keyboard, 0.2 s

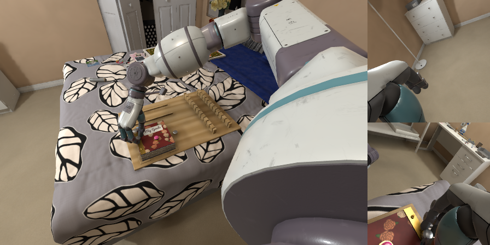R -194 527 446, 3 100 1, -53 2 -84, 12, tips 21 41 152, 34 74 154, 9 74 154. L -712 225 -61, 0 100 0, 87 0 -50, 119, tips 22 14 152, 30 -130 154, 6 -130 154. Base. Head -60 45. Camera 1299, 0 71 71, 100 0 0

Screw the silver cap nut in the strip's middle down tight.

R> d1 f1 e15 x12
